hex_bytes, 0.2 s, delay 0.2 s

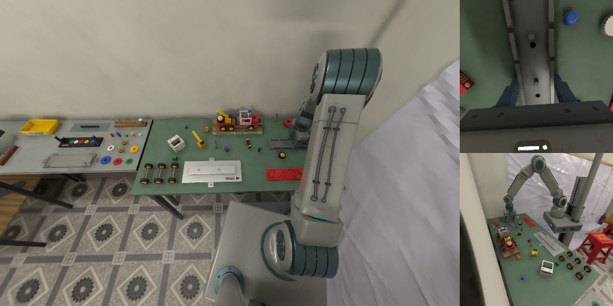R 332 661 494, 0 100 0, 4 0 -100, 57. Base. Camera 675, 1 84 54, 100 -1 0

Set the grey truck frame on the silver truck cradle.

7F97FE7A07FE8007D691D800800800
